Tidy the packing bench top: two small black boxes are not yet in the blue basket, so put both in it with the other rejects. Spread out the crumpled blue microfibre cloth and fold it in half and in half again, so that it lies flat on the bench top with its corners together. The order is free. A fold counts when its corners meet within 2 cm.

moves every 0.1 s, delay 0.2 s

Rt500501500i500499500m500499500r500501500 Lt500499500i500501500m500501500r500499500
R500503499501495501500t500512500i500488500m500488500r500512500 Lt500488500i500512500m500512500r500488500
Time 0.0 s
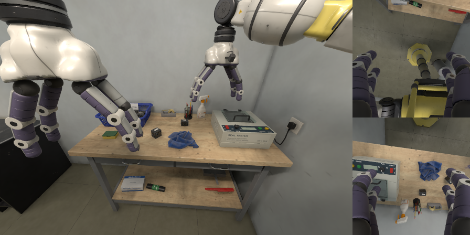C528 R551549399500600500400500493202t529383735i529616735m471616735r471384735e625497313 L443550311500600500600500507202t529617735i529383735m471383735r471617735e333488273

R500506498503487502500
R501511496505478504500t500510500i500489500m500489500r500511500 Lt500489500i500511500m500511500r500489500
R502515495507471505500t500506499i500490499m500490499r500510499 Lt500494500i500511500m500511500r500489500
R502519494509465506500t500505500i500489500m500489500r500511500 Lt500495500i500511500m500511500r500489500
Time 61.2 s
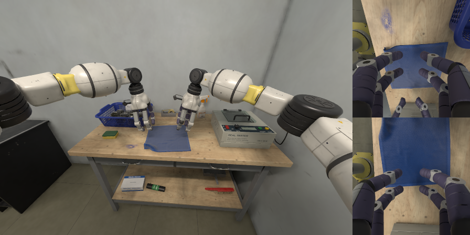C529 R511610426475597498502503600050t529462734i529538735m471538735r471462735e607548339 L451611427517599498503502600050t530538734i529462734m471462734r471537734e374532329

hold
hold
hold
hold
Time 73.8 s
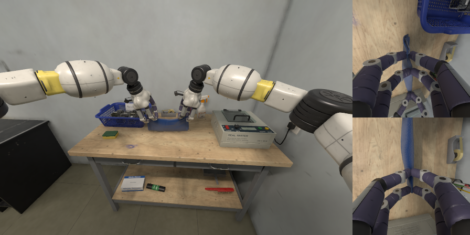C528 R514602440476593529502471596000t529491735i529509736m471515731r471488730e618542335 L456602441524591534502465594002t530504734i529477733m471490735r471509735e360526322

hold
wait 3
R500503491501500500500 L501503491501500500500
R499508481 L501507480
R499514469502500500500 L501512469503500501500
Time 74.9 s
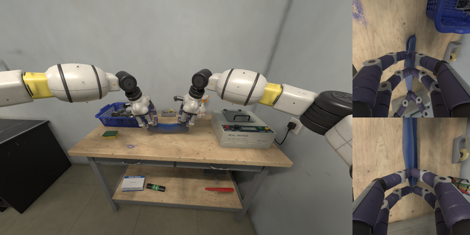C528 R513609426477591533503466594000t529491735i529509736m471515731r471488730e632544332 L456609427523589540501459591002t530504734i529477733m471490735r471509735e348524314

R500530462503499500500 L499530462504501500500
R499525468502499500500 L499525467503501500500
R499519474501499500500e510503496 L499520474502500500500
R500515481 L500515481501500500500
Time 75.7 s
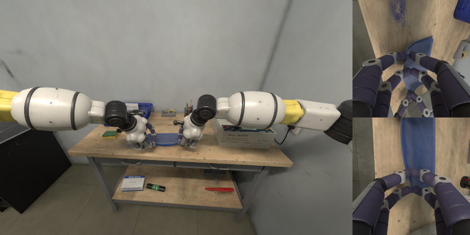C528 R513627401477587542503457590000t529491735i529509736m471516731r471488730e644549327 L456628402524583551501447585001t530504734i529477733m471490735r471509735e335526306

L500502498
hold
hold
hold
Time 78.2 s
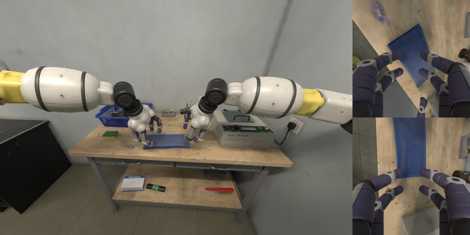C528 R526607405477589539501460592049t529462735i529537735m471538734r471462735e651541322 L464614403517592534552462576051t530538734i529462735m471462734r471538734e351519313

R536477531497500499500 L526500521493534515500e553521533
R537478531498500499500 L527500521493533513500
R538477531498501499500 L526499521492533511500
R538477532498501499500 L525499520492533510500
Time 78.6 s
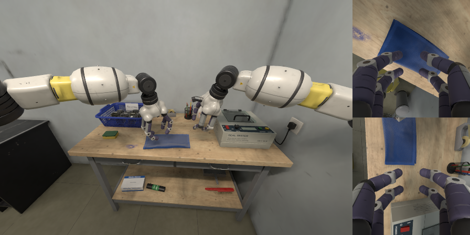C528 R542598418477591533500466594050t529462735i529537735m471538734r471462735e654540320 L475613411509598515590486542050t530538734i529462735m471462734r471538734e373530328

R539477534498500499500 L522500518493528508500
R541476535498501499500 L516501513496520506500
R542475535498501498500 L509499507499511503500
R541474535499501498500
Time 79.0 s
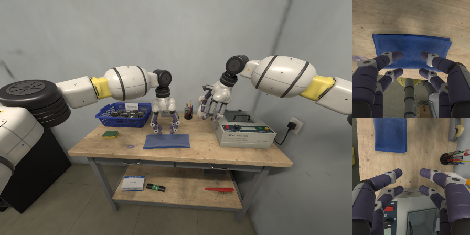C529 R559588432477593528499471596050t529462735i529537735m471538734r471462735e651539320 L484613417501600499600499501050t530538734i529462735m471462734r471538734e399536335

R539476534499501498500
R537479532499501497500
R531482527499502497500 L500500501
R521487519
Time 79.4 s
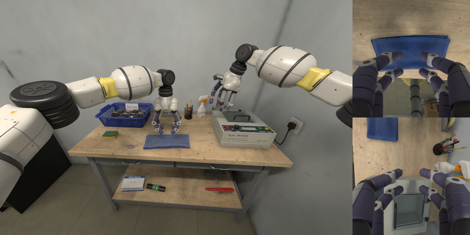C528 R577577446476595522498477597050t529462735i529537735m471538734r471462735e642535325 L485613418500600500600500498050t530538734i529462735m471462734r471538734e401536335

R512493511 L500500500500500500500
R504497505502501497500
R500500501
hold
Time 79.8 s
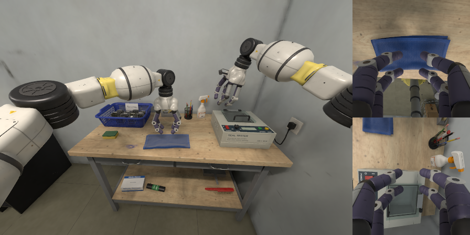C528 R583573451478595522499478597050t529462735i529537735m471538734r471462735e636533327 L485613418500600500600500498050t530538734i529462735m471462734r471538734e401536335

hold
L499506501
L497515503500499500500
R499501501 L495526505500497500500
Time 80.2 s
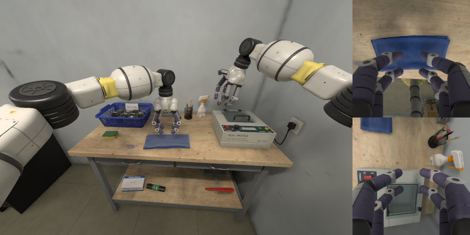C528 R583573451479595523499477597050t529462735i529537735m471538734r471462735e636533327 L485614418500600500600500498050t530538734i529462735m471462734r471538734e401536335

L494533506500497500500
L496532505
L498525502
L500517500
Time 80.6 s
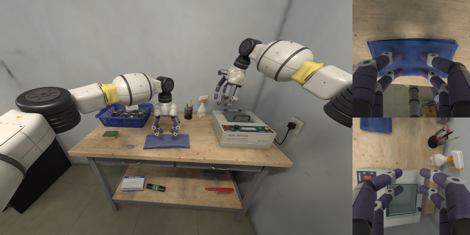C528 R583574451479595523499477597050t529462735i529537735m471538734r471462735e636533327 L483626420500600499600500501050t530538734i529462735m471462734r471538734e400543337

R500499499 L500514499
L499509500
hold
L500500500
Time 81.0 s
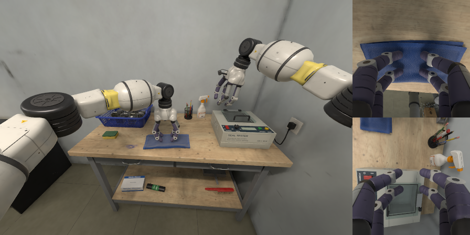C528 R583573451479595523499477597050t529462735i529537735m471538734r471462735e636533327 L483632420500600500600500501050t530538734i529462735m471462734r471538734e399545337

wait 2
L500501500
L500502500
L500503500
L500503500
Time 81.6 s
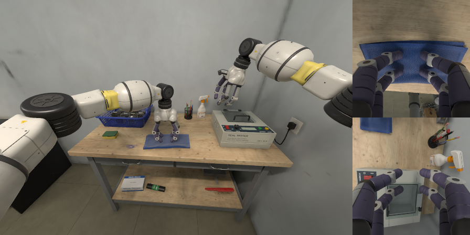C528 R583573451479595523499477597050t529462735i529537735m471538734r471462735e636533327 L483633420500600500600500501050t530538734i529462735m471462734r471538734e399546337

hold
L500502500
hold
Lt500499501
Lt500498501i500502500m500502501r500498501
Lt500495500i500505500m500505500r500495500
L500503500t500494500
Lt500494500i500505500m500506500r500494500
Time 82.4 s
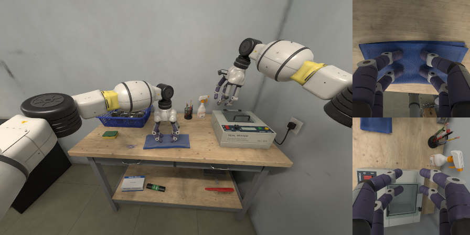C528 R583573451479595523499477597050t529462735i529537735m471538734r471462735e636533327 L483633420500600500600500501049t530537735i529463735m471463735r471538735e399546337

Lt500494500i500505500m500505500r500495500
L500503500500499500500t500494500i500505500m500505500r500495500
Lt500494500i500505500m500506500r500495500
L500503500500500500500t500494500i500505500m500505500r500495500
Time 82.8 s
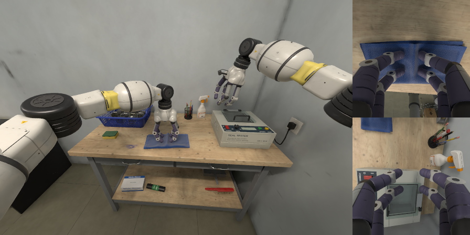C528 R583573451479595523499477597050t529462735i529537735m471538734r471462735e636533327 L483633420500600500600500502036t530530735i529468735m471468735r471532735e399546337

Lt500494500i500505500m500505500r500495500
Lt500494500i500505500m500505500r500495500
Lt500494500i500505500m500505500r500495500
L500504500t500494500i500505500m500505500r500495500
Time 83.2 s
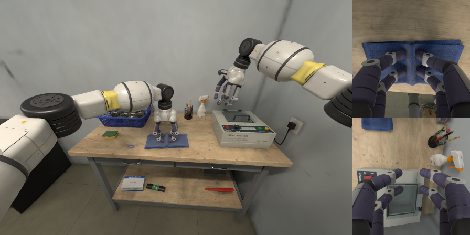C528 R583573451479595523499477597050t529462735i529537735m471538734r471462735e636533327 L483633420500600500600500502023t530523735i529474735m471474735r471526735e399546337

Lt500494500i500505500m500505500r500495500
L500503500t500494500i500505500m500505500r500495500
Lt500494499i500505500m500505500r500495500
Lt500493499i500506500m500506500r500495500
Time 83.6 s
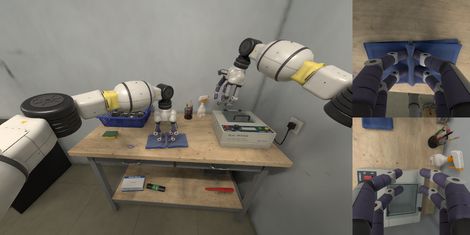C528 R583573451479595523499477597050t529462735i529537735m471538734r471462735e636533327 L483633420500600500600500502012t530516735i529479735m471479735r471521735e399546337

Lt500498499i500507499m500506500r500495500
Li500502499m500506499r500494500
Lm500507499r500494500
Lt500497498i500505498m500504498r500496498
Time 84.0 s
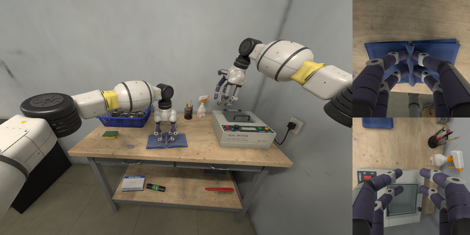C528 R583573451479595523499477597050t529462735i529537735m471538734r471462735e636533327 L483633420500600500600500502008t530514736i529480736m471482736r471517735e399546337

Lt500488496i500518494m500517493r500484493
Lt500480491i500530487m500529486r500473486
L500503500t500475488i500536483m500536482r500466482
hold
Lm500534483
hold
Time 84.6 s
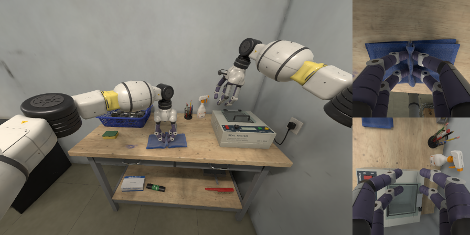C528 R583573451479595523499477597050t529462735i529537735m471538734r471462735e636533327 L483633420500600500600500502004t530512734i529482735m471485734r471515734e399546337

hold
L501492502500501501500
L501480504500502503500
L503464506500503506500
L504453507501505508500
L505446512502510511500r500467484
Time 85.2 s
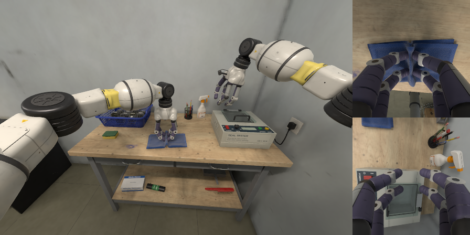C528 R583573451479595523499477597050t529462735i529537735m471538734r471462735e636532327 L483628421497600500600503500004t530512734i529482735m471485734r471515734e404542337

L505445518503515514500
L506450524505521516500
L507457528507526517500
R500500500 L505468530510530515500
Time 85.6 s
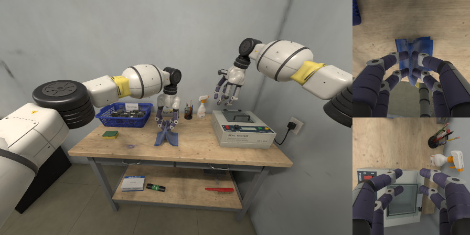C528 R583573451479595522499477597050t529462735i529537735m471538734r471462735e636532327 L484605428483598504597517483004t530512734i529482735m471485735r471515734e425533334

L504479530513532511500
L500489530515532508500
L500496528515532506500
L501500527516532505500
